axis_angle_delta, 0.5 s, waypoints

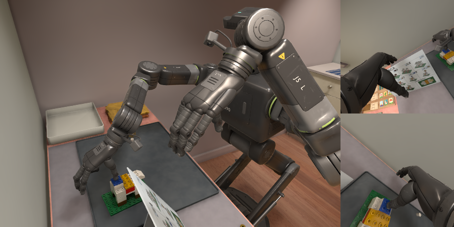R 683 0 117, 7 0 -100, 100 2 7, 93, tips 15 -7 124, 24 101 125, 6 101 125, -10 40 66, -21 39 60. L 524 259 397, 0 0 -100, -100 0 0, 96, tips 15 12 123, 21 -106 124, 4 -106 125, -13 -107 122, -28 -104 102. Base. Camera 782 545 656, -48 -73 -48, -84 54 2

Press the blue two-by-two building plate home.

right position: -0.3 -0.1 -1.5; rotation: -0.87 0.50 -0.06 0.2; gripper: 9.3; thumb: 0.0 0.0 0.0; index: 0.0 0.0 0.0; middle: 0.0 0.1 0.0; ring: 0.0 0.0 0.0; little: 0.1 0.0 -0.1
left position: 0.0 0.0 0.0; rotation: 0.01 0.99 0.15 0.1
base: 0.0 0.0 0.0
